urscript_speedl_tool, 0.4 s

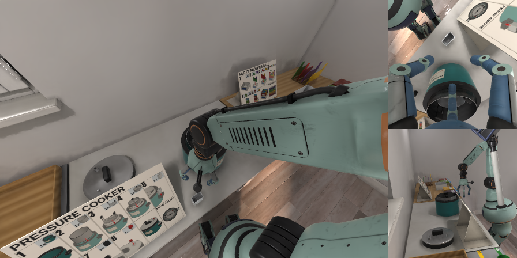R 19 475 186, -7 100 -3, -75 -3 66, 80, tips 0 -48 147, 42 24 146, -41 24 147. Base. Camera 1512, 0 76 65, 100 0 0

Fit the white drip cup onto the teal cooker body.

speedl(in_tool([0.035, -0.030, 0.150, 0.49, 0.16, -0.93]), a=5)
rq_move(112)
set_thumb([0.000, 0.000, 0.000])
set_index([0.000, 0.000, 0.000])
set_middle([0.000, 0.000, 0.000])
set_base([0.000, 0.000, 0.000])
